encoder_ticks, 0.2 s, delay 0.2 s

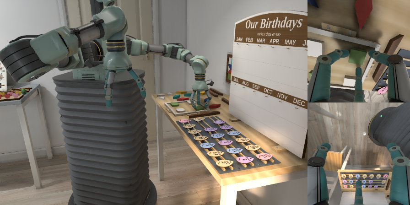R joints 99 81 -71 139 -118 136 101, 276 -354 257, 0 0 -100, 0 100 0, 142, tips 0 -82 147, 71 41 147, -71 41 147. L joints 78 47 -93 101 -128 93 12, 495 247 37, 2 -3 -100, 96 -27 3, 56, tips 0 36 146, 31 -18 146, -31 -18 147. Torso joints 317. Base. Camera 604 -1030 468, -28 91 -31, 96 28 -4
3172,2966,1244,3632,704,3593,3200,142,0,-82,147,71,41,147,-71,41,147,2941,2582,992,3198,592,3110,2179,56,0,36,146,31,-18,146,-31,-18,147,317,0,0,2048

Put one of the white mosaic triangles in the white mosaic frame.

3172,2966,1243,3632,704,3593,3200,142,0,-82,147,71,41,147,-71,41,147,2958,2585,994,3207,600,3128,2174,56,0,36,146,30,-18,147,-32,-18,147,317,0,0,2048
